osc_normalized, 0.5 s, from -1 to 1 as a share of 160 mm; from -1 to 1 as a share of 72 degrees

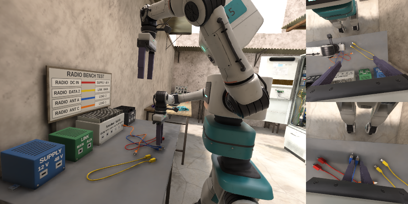R 365 -37 52, -4 0 -100, 9 100 0, 22. L 425 118 410, 0 0 -100, 0 100 0, 128. Base. Camera 230 774 397, 22 -96 -14, -97 -24 8

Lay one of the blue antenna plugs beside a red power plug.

[0.004, -0.001, -0.211, 0.000, 0.000, -0.042, 0.66, 0.000, 0.000, 0.000, 0.000, 0.000, 0.000, -1.00, 0.000, 0.000, 0.000]
